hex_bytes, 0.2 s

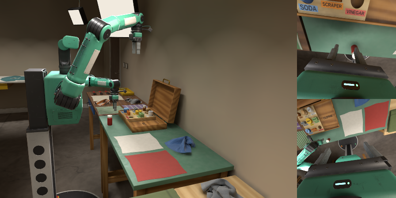R -81 43 1478, 0 100 0, 29 0 -96, 110. L -269 524 1791, 0 100 0, 29 0 -96, 52. Base. Camera 648, 1 24 97, 100 -3 0

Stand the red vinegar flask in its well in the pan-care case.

8008008008008008000006BC96E805800800800886800800800
